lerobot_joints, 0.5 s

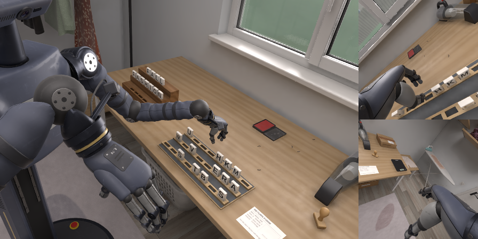R joints 102 50 -68 112 76 -98 58, 513 -203 1225, 0 0 -100, 100 0 0, 96, tips 15 -12 123, 21 106 124, 4 106 125, -13 107 122, -28 104 102. L joints 18 31 -1 97 -3 -92 54, 541 476 885, 3 7 -100, -53 -85 -7, 25, tips 15 -27 124, 24 -67 126, 6 -67 125, -10 -40 66, -21 -39 59. Torso joints 720. Base. Camera 680 -490 1646, -26 78 -58, 93 36 8
{"right_j1.pos": 102.0, "right_j2.pos": 50.5, "right_j3.pos": -67.6, "right_j4.pos": 112.3, "right_j5.pos": 76.4, "right_j6.pos": -98.3, "right_j7.pos": 57.8, "right_grip.pos": 100, "right_thumb_x.pos": 14.9, "right_thumb_y.pos": -12.0, "right_thumb_z.pos": 123.1, "right_index_x.pos": 21.1, "right_index_y.pos": 105.7, "right_index_z.pos": 124.2, "right_middle_x.pos": 3.9, "right_middle_y.pos": 106.3, "right_middle_z.pos": 125.3, "right_ring_x.pos": -12.6, "right_ring_y.pos": 106.7, "right_ring_z.pos": 121.6, "right_little_x.pos": -28.2, "right_little_y.pos": 104.4, "right_little_z.pos": 102.2, "left_j1.pos": 18.1, "left_j2.pos": 31.3, "left_j3.pos": -0.9, "left_j4.pos": 97.1, "left_j5.pos": -3.2, "left_j6.pos": -92.1, "left_j7.pos": 54.4, "left_grip.pos": 26, "left_thumb_x.pos": 14.5, "left_thumb_y.pos": -26.7, "left_thumb_z.pos": 124.2, "left_index_x.pos": 23.8, "left_index_y.pos": -66.6, "left_index_z.pos": 125.6, "left_middle_x.pos": 5.9, "left_middle_y.pos": -66.8, "left_middle_z.pos": 125.3, "left_ring_x.pos": -9.9, "left_ring_y.pos": -39.8, "left_ring_z.pos": 66.1, "left_little_x.pos": -21.0, "left_little_y.pos": -39.2, "left_little_z.pos": 59.3, "t1.pos": 720.1, "forward.pos": 0.0, "left.pos": 0.0, "turn_left.pos": 0.0}

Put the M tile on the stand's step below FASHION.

{"right_j1.pos": 102.0, "right_j2.pos": 50.4, "right_j3.pos": -67.5, "right_j4.pos": 112.3, "right_j5.pos": 76.5, "right_j6.pos": -98.3, "right_j7.pos": 57.9, "right_grip.pos": 100, "right_thumb_x.pos": 14.9, "right_thumb_y.pos": -12.0, "right_thumb_z.pos": 123.1, "right_index_x.pos": 21.1, "right_index_y.pos": 105.6, "right_index_z.pos": 124.3, "right_middle_x.pos": 3.9, "right_middle_y.pos": 106.3, "right_middle_z.pos": 125.3, "right_ring_x.pos": -12.6, "right_ring_y.pos": 106.7, "right_ring_z.pos": 121.6, "right_little_x.pos": -28.2, "right_little_y.pos": 104.3, "right_little_z.pos": 102.2, "left_j1.pos": 34.5, "left_j2.pos": 21.6, "left_j3.pos": -10.9, "left_j4.pos": 74.9, "left_j5.pos": -11.3, "left_j6.pos": -85.2, "left_j7.pos": 58.3, "left_grip.pos": 26, "left_thumb_x.pos": 14.7, "left_thumb_y.pos": -26.6, "left_thumb_z.pos": 124.2, "left_index_x.pos": 23.8, "left_index_y.pos": -67.2, "left_index_z.pos": 125.7, "left_middle_x.pos": 5.9, "left_middle_y.pos": -67.3, "left_middle_z.pos": 125.5, "left_ring_x.pos": -9.9, "left_ring_y.pos": -39.7, "left_ring_z.pos": 66.1, "left_little_x.pos": -21.2, "left_little_y.pos": -39.3, "left_little_z.pos": 58.8, "t1.pos": 720.1, "forward.pos": -0.1, "left.pos": 0.1, "turn_left.pos": 0.0}
